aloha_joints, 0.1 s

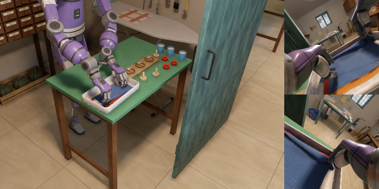R joints 76 35 -79 42 72 -32 10, 644 -325 856, 0 0 -100, 100 2 0, 0, tips 12 52 119, 21 48 123, 2 56 125, -13 49 122. L joints 65 -11 -87 41 -11 -46 100, 590 -143 834, 36 -14 -92, -93 -1 -37, 28, tips 15 -25 124, 21 -68 125, 4 -68 125, -13 -69 122. Torso joints 511. Base. Camera 1549 -1184 1853, -47 63 -61, 77 63 5
[1.131, -0.186, -1.526, 0.722, -0.199, -0.809, 1.745, 0.30, 0.015, -0.025, 0.124, 0.021, -0.068, 0.125, 0.004, -0.068, 0.125, -0.013, -0.069, 0.122, 1.321, 0.603, -1.383, 0.727, 1.253, -0.562, 0.182, 0.00, 0.012, 0.052, 0.119, 0.021, 0.048, 0.123, 0.002, 0.056, 0.125, -0.013, 0.049, 0.122, 0.511, 0.000, 0.000, 0.000]

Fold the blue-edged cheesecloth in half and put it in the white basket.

[1.136, -0.190, -1.523, 0.707, -0.194, -0.798, 1.739, 0.29, 0.015, -0.025, 0.124, 0.021, -0.069, 0.126, 0.004, -0.068, 0.125, -0.013, -0.069, 0.122, 1.321, 0.602, -1.383, 0.726, 1.253, -0.562, 0.181, 0.00, 0.020, 0.076, 0.104, 0.019, 0.032, 0.114, 0.004, 0.043, 0.119, -0.013, 0.050, 0.122, 0.511, 0.000, 0.000, 0.000]
